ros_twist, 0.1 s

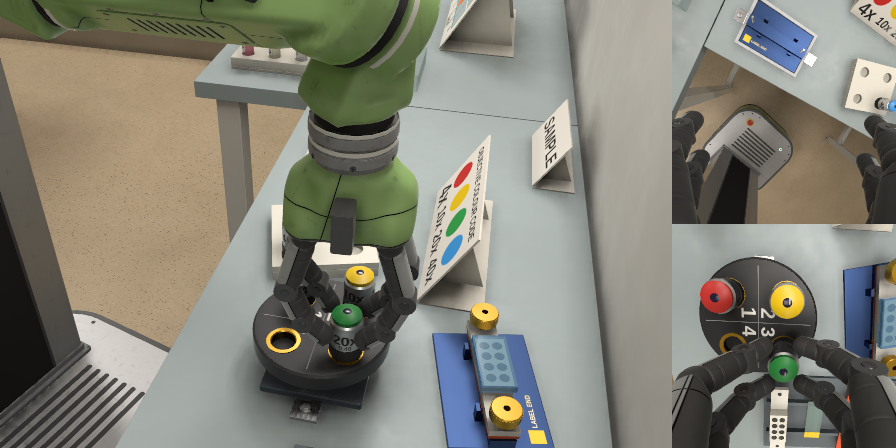R 641 -107 91, 0 0 -100, 93 36 0, 16, tips 19 -16 147, 18 16 147, -18 15 147, -18 -16 147. L 325 199 222, 22 0 -98, 69 -71 15, 126, tips 18 74 147, 18 -74 147, -18 -74 147, -18 74 147. Camera 827 -467 481, -39 70 -60, 87 49 2

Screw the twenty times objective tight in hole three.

right_twist: {linear: {x: 0.000, y: 0.000, z: 0.000}, angular: {x: -0.01, y: -0.01, z: 2.21}}
right_gripper: {position: 0.016}
right_thumb: {thumb_x: 0.000, thumb_y: 0.000, thumb_z: 0.000}
right_index: {index_x: 0.000, index_y: 0.000, index_z: 0.000}
right_middle: {middle_x: 0.000, middle_y: 0.000, middle_z: 0.000}
right_ring: {ring_x: 0.000, ring_y: 0.000, ring_z: 0.000}
left_twist: {linear: {x: 0.000, y: 0.000, z: 0.000}, angular: {x: 0.00, y: 0.00, z: 0.00}}
left_gripper: {position: 0.126}
left_thumb: {thumb_x: 0.000, thumb_y: 0.000, thumb_z: 0.000}
left_index: {index_x: 0.000, index_y: 0.000, index_z: 0.000}
left_middle: {middle_x: 0.000, middle_y: 0.000, middle_z: 0.000}
left_ring: {ring_x: 0.000, ring_y: 0.000, ring_z: 0.000}
